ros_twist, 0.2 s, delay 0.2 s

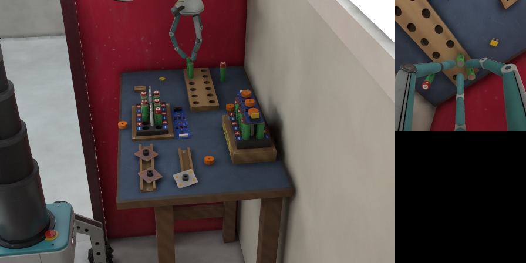R 574 205 97, 0 0 -100, -37 93 0, 21, tips 0 -17 199, 15 9 199, -15 8 199. Camera 410 -1320 804, 10 83 -55, 99 -12 -1

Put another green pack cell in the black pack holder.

twist: {linear: {x: 0.000, y: -0.001, z: -0.021}, angular: {x: 0.00, y: 0.00, z: 0.00}}
gripper: {position: 0.026}
thumb: {thumb_x: 0.000, thumb_y: -0.015, thumb_z: 0.000}
index: {index_x: 0.010, index_y: 0.007, index_z: 0.000}
middle: {middle_x: -0.010, middle_y: 0.004, middle_z: 0.000}
